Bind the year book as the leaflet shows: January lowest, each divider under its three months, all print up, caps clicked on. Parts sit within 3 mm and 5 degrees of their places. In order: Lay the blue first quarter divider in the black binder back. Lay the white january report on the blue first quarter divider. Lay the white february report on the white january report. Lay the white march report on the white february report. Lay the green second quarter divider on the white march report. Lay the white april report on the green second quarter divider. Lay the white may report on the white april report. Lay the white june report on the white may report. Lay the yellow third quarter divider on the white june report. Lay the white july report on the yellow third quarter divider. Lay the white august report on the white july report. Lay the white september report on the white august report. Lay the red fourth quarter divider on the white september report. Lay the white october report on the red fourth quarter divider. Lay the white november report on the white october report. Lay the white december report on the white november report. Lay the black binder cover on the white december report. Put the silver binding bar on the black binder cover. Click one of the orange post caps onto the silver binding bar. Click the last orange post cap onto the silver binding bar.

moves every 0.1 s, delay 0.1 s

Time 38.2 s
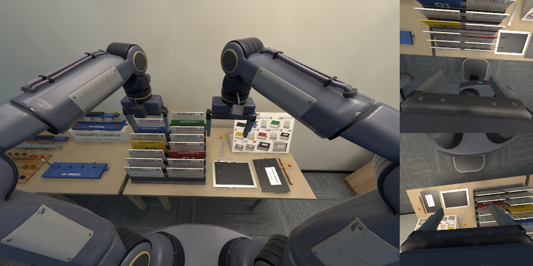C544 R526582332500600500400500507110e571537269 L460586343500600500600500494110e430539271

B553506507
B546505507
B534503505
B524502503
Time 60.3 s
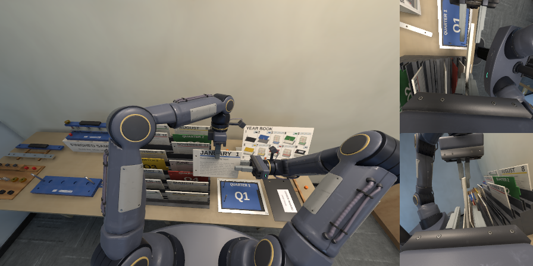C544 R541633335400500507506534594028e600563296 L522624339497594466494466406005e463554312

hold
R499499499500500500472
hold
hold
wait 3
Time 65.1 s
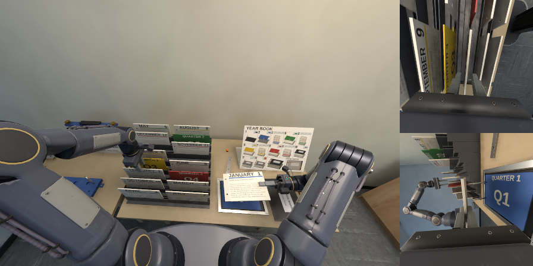C544 R579668327403523506523597499005e607584307 L429653345500600500493500400026e421545284

hold
R499503500 L499507499
R499508501 L499514499
R500510500 L500518499
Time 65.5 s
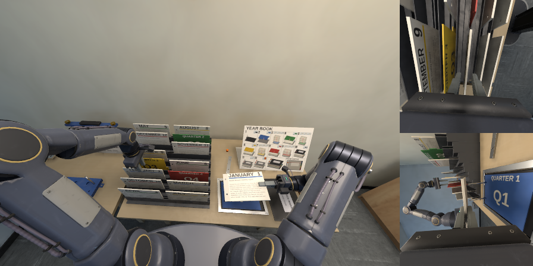C544 R578670328403523506523597499005e608584308 L429655345500600500493500400026e421545285

R500511499 L500518499
R500515499e500515507 L499517499
R499520499 L499515499500500500474
R499523499 L500509499
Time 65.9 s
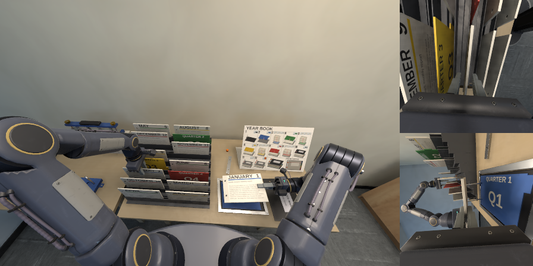C544 R579676328403522507522597499005e608589310 L429663345500600500493500400026e421547290

R500525499
R500525499
R500521499
R500513499
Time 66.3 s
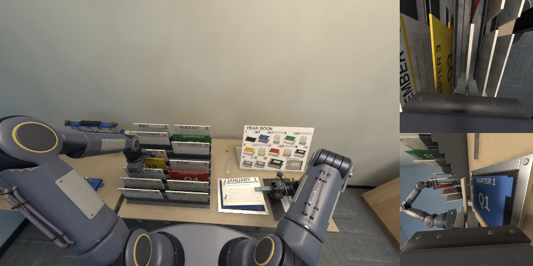C544 R578687328403522506522597499005e610599312 L429664345500600500493500400005e421548292

hold
hold
hold
hold
R499499499500500500540
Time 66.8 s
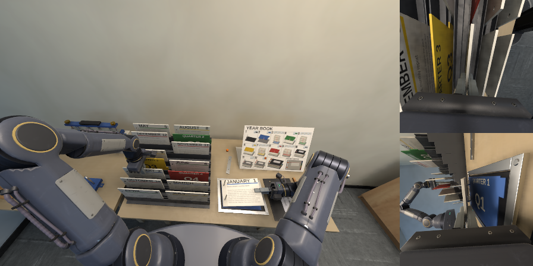C544 R579689327403523507523597499005e611602312 L429664345500600500493500400005e421548292

R499499499500500500540
R500499499500500500540
R500499499500500500540
hold
hold
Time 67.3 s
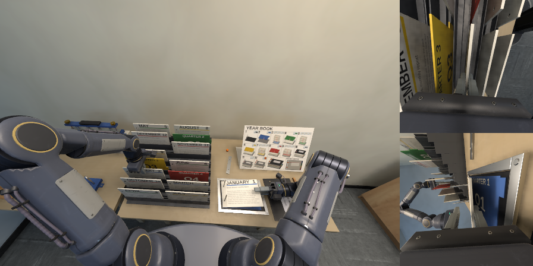C544 R579689327403523507523597498039e610602312 L429664345500600500493500400005e421548292

hold
hold
R502499499 L499497499
R515499498 L499482499
R529498498501500500478 L500466499
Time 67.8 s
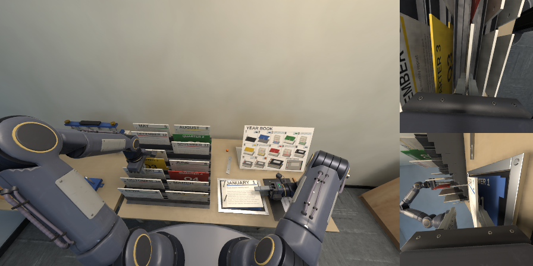C544 R579689327403523507523597498050e611602312 L429664345500600500493500400005e421548292

R531493498504499501500 L501454499498500500500
R524487499509499501500 L500447500496500500500
R506480501514499502500 L499445500494500500500
R489475502517498502500 L501447500493500500500
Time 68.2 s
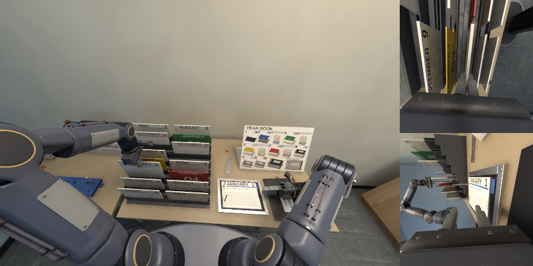C544 R591686327403522507522597505035e615604308 L429646345500600497494497400005e422544282

R482472503519498502500 L506447501493500501500
R482472503519498502500 L514453500493500501500
R483473503518498502500 L531470498494500500500
R482472503518498502500 L545487497495500500500
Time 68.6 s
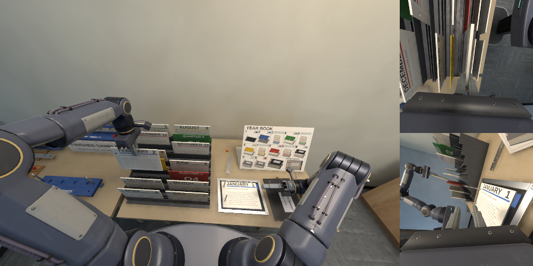C544 R585675329402517510519593532028e614594306 L432623345499599486494486401005e424542279

R482472503519498502500 L553496496496500500500
R483473502518498502500 L553501496497500500500
R482472502519498502500 L555502496497500500500
R483473502518498502500 L553502496496500500500
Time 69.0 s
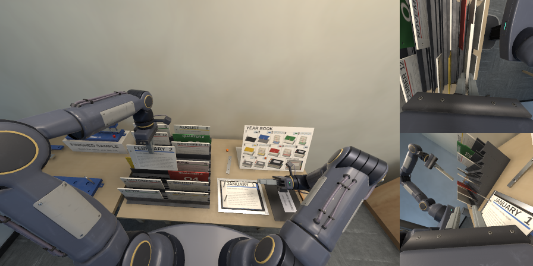C544 R577663330401511510515581557028e612584302 L454620344498598480494480402005e428542285

R482472503519497502500 L554502496496500500500
R482472502519497502500 L553502496497500499500
R482472502518498503500 L553502496497500499500
R482472502518498503500 L554502495497500500500
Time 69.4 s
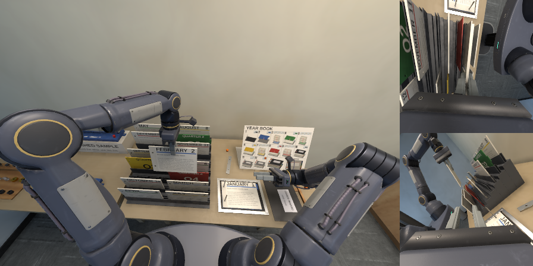C544 R570653332401507509512564576028e610576298 L475621343498597475494475403005e435544295

R481471502519498502500 L554502496497500500500
R479470502518498502500 L554501496497500500500
R477473501511499501500 L552502496497500499500
R478477501504500501500 L551502496497500499500
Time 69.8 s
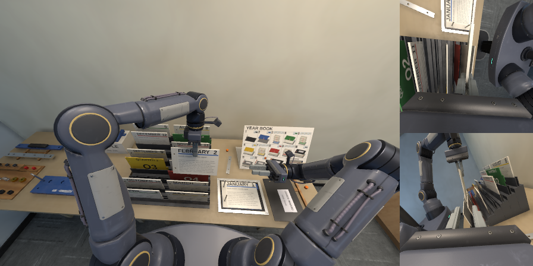C544 R561639333400501507507538592028e607569294 L501622341497595470494470405005e448548305

R486487500501500500500 L544502496497500500500
R495496499 L534501497498500500500
L518500498
hold
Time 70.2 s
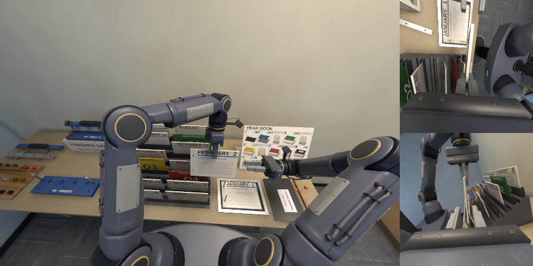C544 R555633334400500507507534594028e604564292 L521624339497594466494466406005e462554312

hold
L498499499
hold
hold
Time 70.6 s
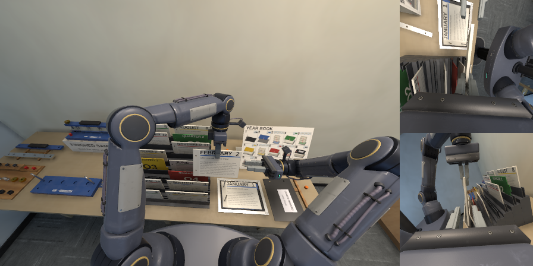C544 R555633334400500507507534594028e604564292 L522623339498594466494466406005e462554312

R489499499
R479499500
R473498500
R473499500
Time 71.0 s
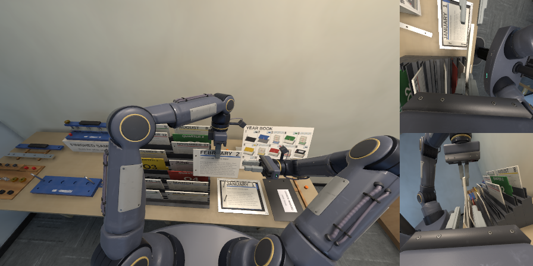C544 R551633334400500507507534594028e603564293 L523624339498594466494466406005e462554312

R475499500
R479499500500500501500
R487499499
hold
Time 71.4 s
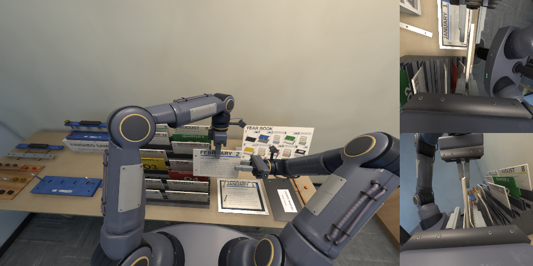C544 R541633334400499507506535594028e601563295 L523624339498594466494466406005e463554312

hold
R499499499501500499472
hold
R499499499500500500500
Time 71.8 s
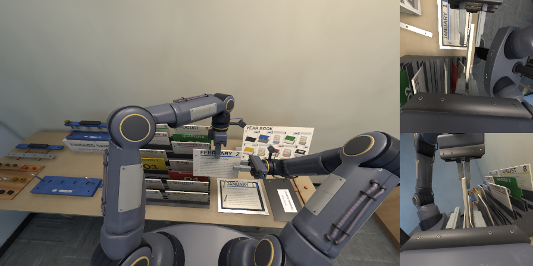C544 R540633334400500507506534594028e601563295 L523624339498594466494466406005e462554312

hold
hold
hold
L499500499500500500521
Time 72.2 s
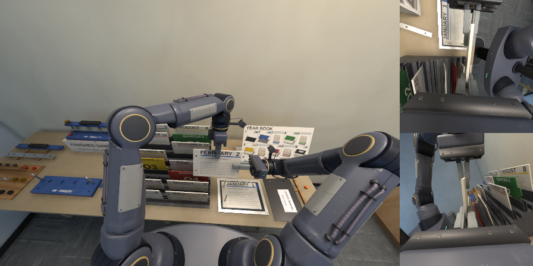C544 R540633335400500507506534594005e601563295 L523623339498594466494466406005e463554312

hold
hold
hold
hold
hold
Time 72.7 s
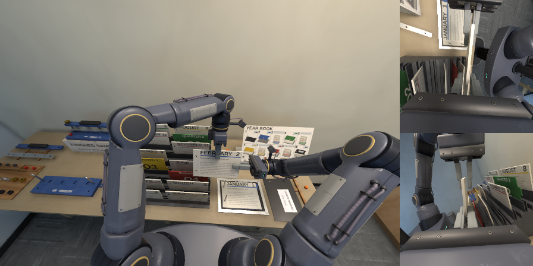C544 R540633334400500507506534594005e601563295 L523624339498594466493466406017e463554312

R500501499 L499497500
R504511494497500500500 L498486504
R511521490493501500500 L495478507501500500500
R522520489488502499500 L484492501505500499500
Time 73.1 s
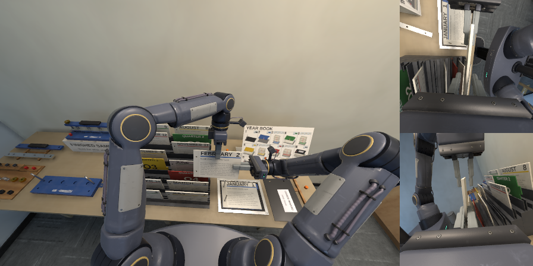C544 R541635334400500507506536593005e601564295 L522621340497594466494466406026e463554312

R530513491483502498500 L471514493509500499500
R532509492482501498500 L465526487510500499500
R533510493481501498500 L465530486510500500500
R533510493481502498500 L467532487509500500500
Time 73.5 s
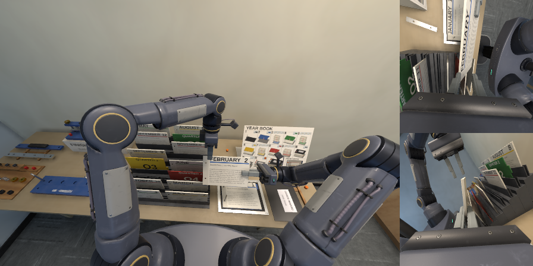C544 R553642330400504509510556583005e605567295 L512625339499597476493476403026e453548306

R533510493481502498500 L466533487509500499500
R531509494481502498500 L465532486510500499500
R528509495482502498500 L467531486510500500500
R524511496482502498500 L471534488508500500500
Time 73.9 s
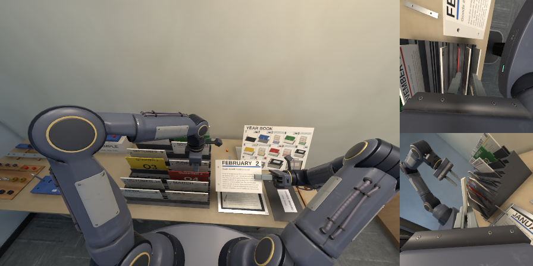C544 R568646327401510510514577562005e607569295 L498639333500600490493490401026e443544297

R520513497482502498500 L477536490506500499500
R514515498481502498500 L486533494504500500500
R509515499482502498500 L495525498
R505517501482502498500e497511514 L499514499
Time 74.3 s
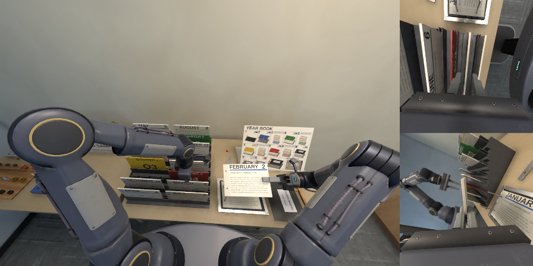C544 R576651326402515509518589542005e608573297 L489653330500600499493499400026e441544295

R502518501481502498500
R500517502482502498500
R499518502483502498500 L499499499
R499519501489502499500
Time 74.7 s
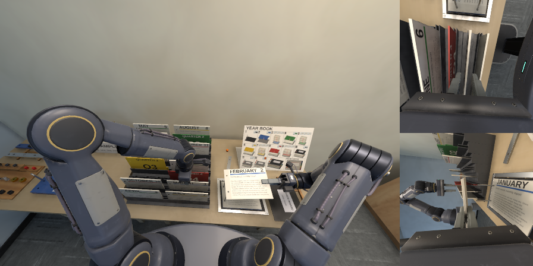C544 R579661327402521507522597510005e607578303 L488658329500600500493500400026e442545298

R499519500494501500500
R499512499
R499503499499500500500
hold
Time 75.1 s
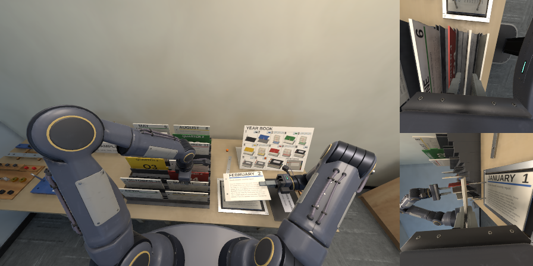C544 R579668327403522506522597499005e608584307 L488658329500600500493500400026e442545298

hold
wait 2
L498500499
R499498500
hold
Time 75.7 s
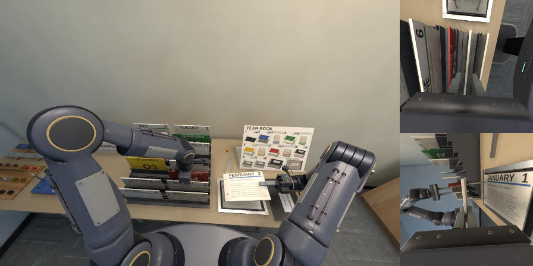C544 R579668327403523506523597498005e608584307 L488658330500600500493500400026e442545298

hold
hold
R499503499 L499507499
R498508499 L499515499
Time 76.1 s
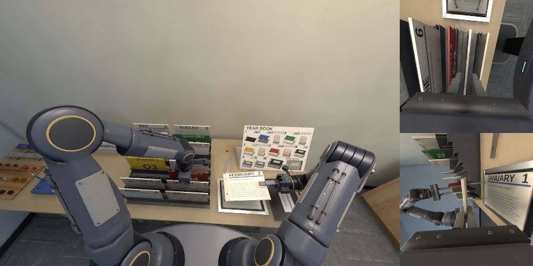C544 R579668328403523506523597498005e608584307 L488659330500600500493500400026e442545298

R498510500 L499518499
R499511499 L499517499
R500516499 L499517499
R499520499 L499516499500500499474
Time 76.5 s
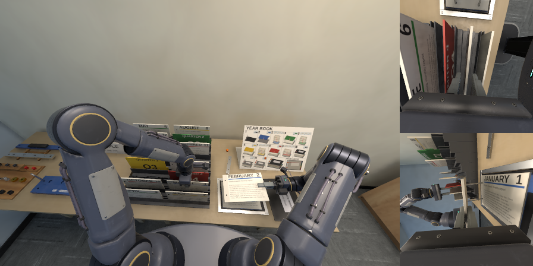C544 R579673328403523506523597498005e608587308 L488667330500600500493500400026e445547302

R499523499 L499510499
R499525499
R499524498
R499521499
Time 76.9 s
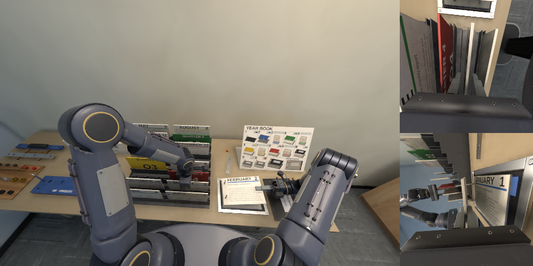C544 R579684328403522506522597498005e610597310 L488670329500600500493500400019e447549306

R499512499
R499503499
hold
hold
hold
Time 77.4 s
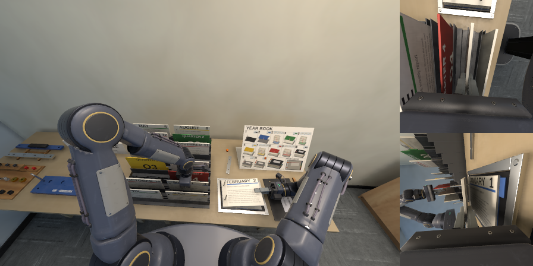C544 R578689327403523506523597498005e611602311 L488670329500600500493500400005e447549305

hold
R499499499500500500540
R499499499500500500540
R499499499500500500540
R499499499501500500537
hold
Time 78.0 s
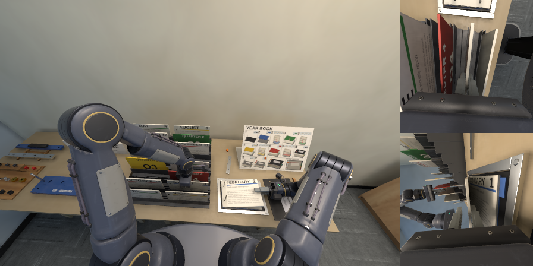C544 R578689327403523506523597498027e611602311 L488670329500600500493500400005e447549306

hold
hold
hold
R508499499 L499491499
R523499498 L500475499
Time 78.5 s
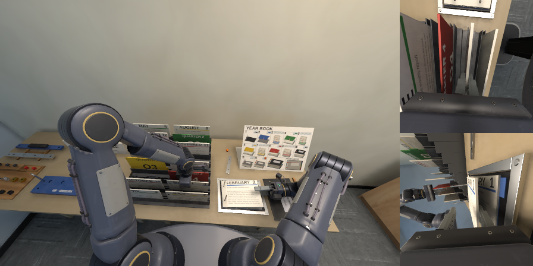C544 R578689327403523506523597499050e611602311 L488670329500600500493500400005e447549306

R531495497502500501478 L500460500498500500500
R527489498506499501500 L499452501495500501500
R514483501511499501500 L499448503491500501500
R496477502516498502500 L499447504489500500500
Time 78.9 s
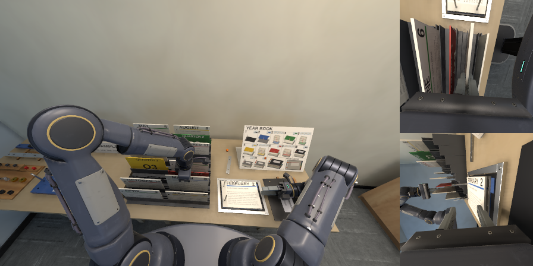C544 R590687327403522506522598503045e615604308 L488655330500600497493497400005e440545297

R484473503518498502500 L505450506488500500500
R481472503519498502500 L515454507488500501500
R482472503519498502500 L528464509490500501500
R482472503519498502500 L541476510492500501500
